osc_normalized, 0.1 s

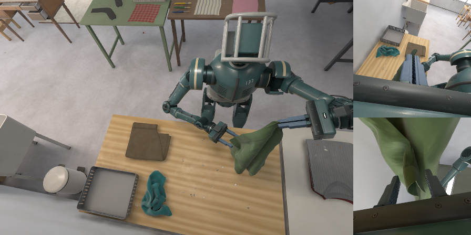R 404 11 1137, 52 81 27, -84 54 0, 51. L 444 106 1473, 7 -90 -42, -100 -8 0, 3. Base. Camera 715 -135 2035, -41 -17 -90, -15 98 -11

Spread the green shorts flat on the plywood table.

[0.003, 0.001, 0.000, 0.000, 0.000, 0.000, 0.07, 0.000, 0.000, 0.000, 0.000, 0.000, 0.000, 1.00, 0.000, 0.000, 0.000]
